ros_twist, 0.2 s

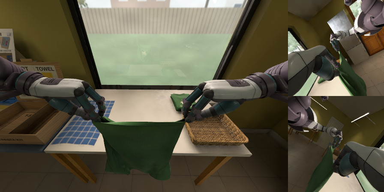R 441 -146 353, 4 47 -88, 10 87 48, 0, tips 16 49 153, 26 60 154, 7 60 155. L 450 152 352, 3 -47 -88, -7 88 -47, 0, tips 23 -49 153, 39 -61 155, 6 -61 154. Base. Head 0 35. Camera 233 0 582, 82 0 -57, 0 -100 0

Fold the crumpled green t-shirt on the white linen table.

right_twist: {linear: {x: 0.001, y: -0.003, z: -0.150}, angular: {x: 0.00, y: 0.00, z: 0.00}}
right_gripper: {position: 0.000}
right_thumb: {thumb_x: 0.000, thumb_y: 0.000, thumb_z: 0.000}
right_index: {index_x: 0.000, index_y: 0.000, index_z: 0.000}
right_middle: {middle_x: 0.000, middle_y: 0.000, middle_z: 0.000}
left_twist: {linear: {x: 0.003, y: 0.000, z: -0.156}, angular: {x: 0.00, y: 0.00, z: 0.00}}
left_gripper: {position: 0.000}
left_thumb: {thumb_x: 0.000, thumb_y: 0.000, thumb_z: 0.000}
left_index: {index_x: 0.000, index_y: 0.000, index_z: 0.000}
left_middle: {middle_x: 0.000, middle_y: 0.000, middle_z: 0.000}
cmd_vel: {linear: {x: 0.000, y: 0.000}, angular: {z: 0.00}}
head: {pan: 0.00, tilt: 0.00}
